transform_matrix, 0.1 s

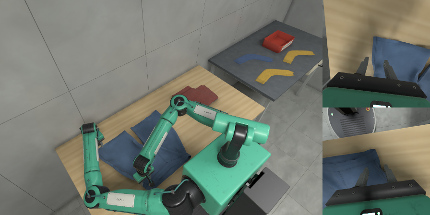R 338 245 113, -1 0 -100, -5 100 0, 46. L 701 356 111, 0 1 -100, 6 -100 -1, 46. Base. Camera -88 454 1287, 51 -41 -76, -63 -78 -1
right matrix: -0.999 -0.047 -0.006 0.338 -0.047 0.999 0.004 0.245 0.006 0.004 -1.000 0.113; gripper: 0.046
left matrix: 0.998 0.063 0.003 0.701 0.063 -0.998 0.008 0.356 0.003 -0.008 -1.000 0.111; gripper: 0.046
base: 0.000 0.000 0.000

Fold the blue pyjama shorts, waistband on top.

right matrix: -0.999 -0.047 -0.005 0.338 -0.047 0.999 0.004 0.245 0.004 0.004 -1.000 0.107
left matrix: 0.998 0.063 0.004 0.701 0.063 -0.998 0.008 0.356 0.004 -0.008 -1.000 0.105
